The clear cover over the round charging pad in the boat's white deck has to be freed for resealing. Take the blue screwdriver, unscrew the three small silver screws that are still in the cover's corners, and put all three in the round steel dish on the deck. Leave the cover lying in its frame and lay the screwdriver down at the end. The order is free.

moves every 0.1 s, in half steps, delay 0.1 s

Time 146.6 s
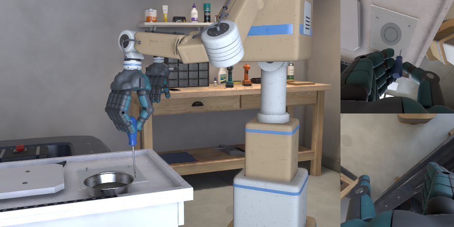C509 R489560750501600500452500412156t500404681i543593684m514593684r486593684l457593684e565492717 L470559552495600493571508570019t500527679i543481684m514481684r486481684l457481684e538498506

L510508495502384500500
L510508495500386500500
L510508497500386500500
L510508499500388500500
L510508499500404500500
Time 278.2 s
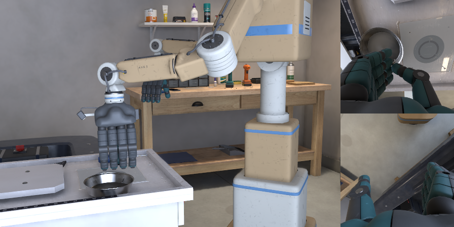C509 R489560750501600500452500412156t500404681i543593684m514593684r486593684l457593684e565493717 L457584530501600496483504598000t500497672i543476684m514476684r486476684l457476684e536501511

L478534454508500503500
L490544477
L499536492
R506496499 L504514498
L504498502
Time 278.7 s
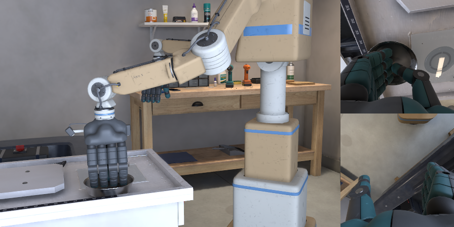C509 R489560750501600500452500412156t500404681i543593684m514593684r486593684l457593684e565493717 L453593523500600500483500598000t500498672i543476684m514476684r486476684l457476684e533502514

hold
hold
hold
hold
L500496502
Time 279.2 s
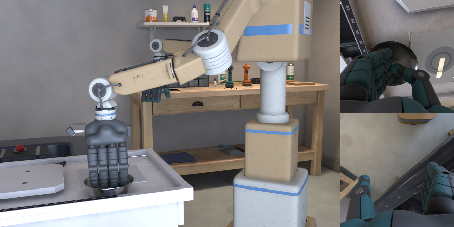C509 R489560750501600500452500412156t500404681i543593684m514593684r486593684l457593684e565493717 L454593523500600500483500598000t500498672i543476684m514476684r486476684l457476684e533503514

hold
hold
hold
L504498500t500499498i500501499m500501499r500501499l500501499
L504500502t500498498i500502499m500502499r500502499l500502499
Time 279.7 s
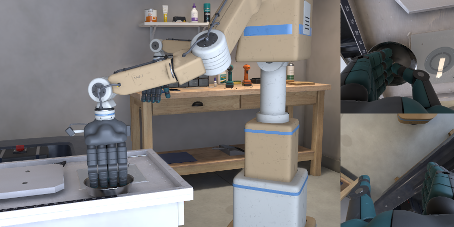C509 R489560750501600500452500412156t500404681i543593684m514593684r486593684l457593684e565493717 L453594523500600500483500598000t500498672i543476684m514476684r486476684l457476684e533503515

Lt500498497i500502498m500503498r500502498l500502498
Lt500497497i500503498r500503498l500503498
hold
Lt500498499i500502500m500502500r500502500l500502500
Lt500500501i500499501m500499501r500499501l500499501
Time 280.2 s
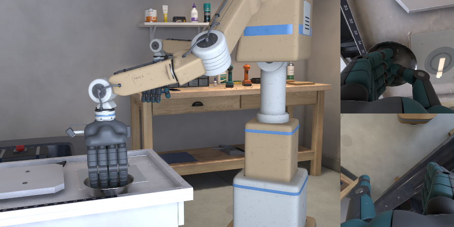C509 R489560750501600500452500412156t500404681i543593684m514593684r486593684l457593684e565493717 L453594523500600500483500598000t500495669i543478682m514478682r486478682l457478682e533503515

hold
Lt500501502
hold
Lt500501501
hold
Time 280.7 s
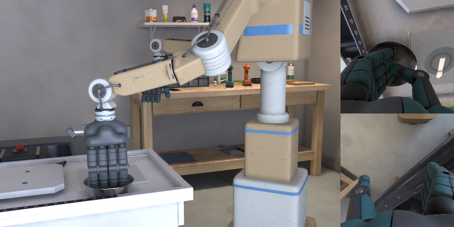C509 R489560750501600500452500412156t500404681i543593684m514593684r486593684l457593684e565493717 L453594523500600500483500598000t500496671i543477683m514477683r486477683l457477683e533503515

L504494498
hold
hold
hold
Li500491500m500491500r500491500l500491500
hold
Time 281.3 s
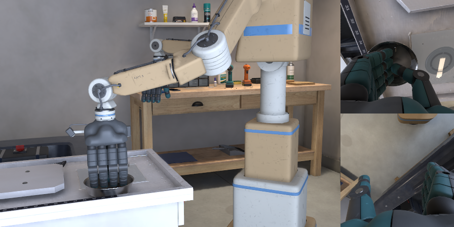C509 R489560750501600500452500412156t500404681i543593684m514593684r486593684l457593684e565493717 L453594523500600500483500598000t500497671i543477683m514477683r486477683l457477683e533503514

Li500490500m500490500r500490500l500490500
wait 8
L504496500
hold
hold
hold
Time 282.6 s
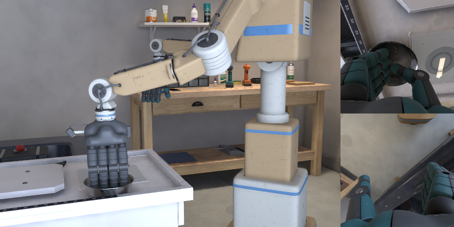C509 R489560750501600500452500412156t500404681i543593684m514593684r486593684l457593684e565493717 L454594523500600500483500598005t500497671i543466683m514466683r486466683l457466683e533503514

L502466502t500529509i500506500m500506500r500506500l500506500
L501436506t500537509i500500501m500500501r500500501l500500501
L498424522500498500500i500499500m500499500r500499500l500499500
L494432543t500527504
L484454574500496500500i500498500m500498500r500498500l500498500
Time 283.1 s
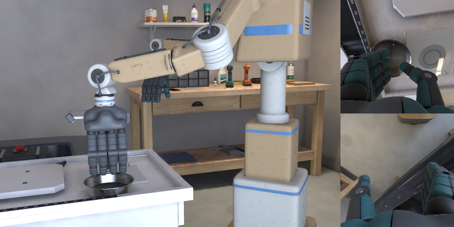C509 R490560750501600500452500412156t500404681i543593684m514593684r486593684l457593684e565493717 L453580528500600500482500598035t500528680i543466683m514466683r486466683l457466683e533498510

L479476600
L478490614500496500500
L478496616500496500500
L478500616500496500500
L480502616500496500500
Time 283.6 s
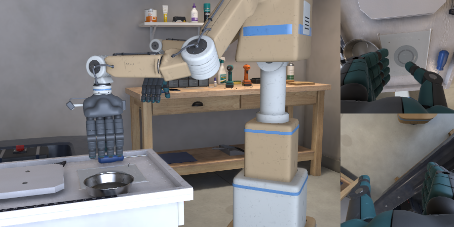C509 R489560750501600500452500412156t500404681i543593684m514593684r486593684l457593684e565493717 L446578554500600500478500598045t500537680i543466684m514466684r486466684l457466684e526506524

L480506616500496500500
L478510614500494500500
L478512616
L480512612500496502500
L484510596500496502500
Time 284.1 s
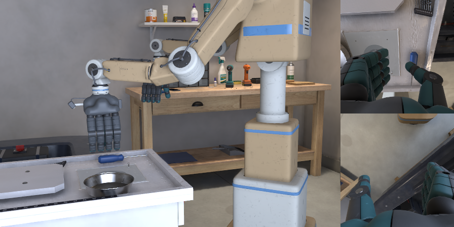C509 R489560750501600500452500412156t500404681i543593684m514593684r486593684l457593684e566493717 L439582589500600500473500596046t500537680i543466684m514466684r486466684l457466684e516513558

L490506571
L497500536
L501496510
hold
hold
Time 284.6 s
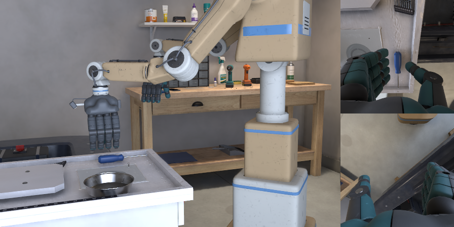C509 R489560750501600500452500412156t500404681i543593684m514593684r486593684l457593684e566494716 L437584599500600500472500596046t500537680i543466684m514466684r486466684l457466684e514512566

hold
hold
L504510500
L506526499
L506540499
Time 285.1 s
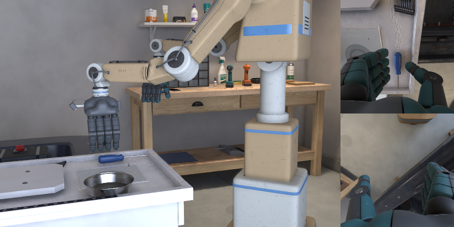C509 R489560750501600500452500412156t500404681i543593684m514593684r486593684l457593684e566493717 L437586599500600500472500596046t500537680i543466684m514466684r486466684l457466684e514512566

L506544499
L506540501
L506530501
L504512500
hold
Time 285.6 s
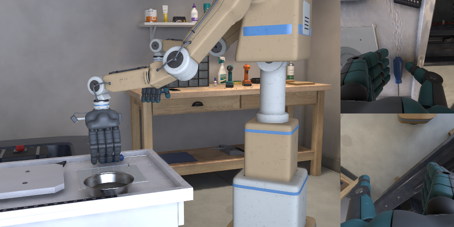C509 R489560750501600500452500412156t500404681i543593684m514593684r486593684l457593684e566494716 L437598599500600500472500596046t500537680i543466684m514466684r486466684l457466684e514512570

hold
hold
L504496500
L504500500
L504502500
L504504502
